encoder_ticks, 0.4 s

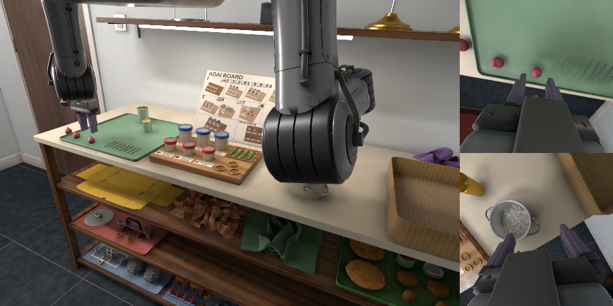R joints -29 13 14 124 -43 -74 64, 315 -337 958, 32 -13 -94, -39 -92 0, 94. L joints 4 6 54 80 -12 -87 -40, 305 585 869, 0 0 -100, 3 -100 0, 42. Torso joints 617. Base. Camera -417 -372 1289, 82 38 -43, 43 -90 3
1712,2193,2204,3463,1557,1211,2773,94,2091,2115,2657,2960,1914,1057,1587,42,617,0,0,2048

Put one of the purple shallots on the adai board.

1712,2193,2205,3463,1556,1211,2773,94,2087,2116,2649,2939,1919,1080,1593,42,617,0,0,2048
